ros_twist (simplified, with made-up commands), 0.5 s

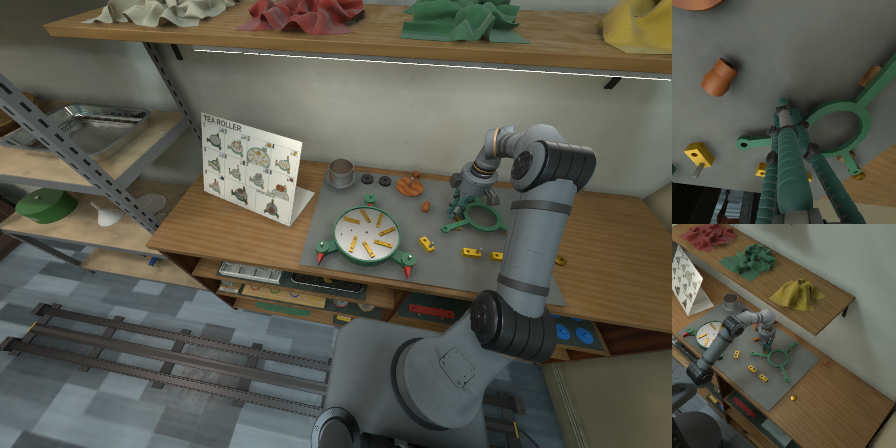R 609 -152 27, 0 0 -100, 94 -35 0, 15. Base. Camera 12 182 675, 58 11 -81, 18 -98 0

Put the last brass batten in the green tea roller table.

twist: {linear: {x: 0.035, y: 0.030, z: 0.002}, angular: {x: 0.00, y: 0.00, z: 0.00}}
gripper: {position: 0.000}
cmd_vel: {linear: {x: 0.000, y: 0.000}, angular: {z: 0.000}}
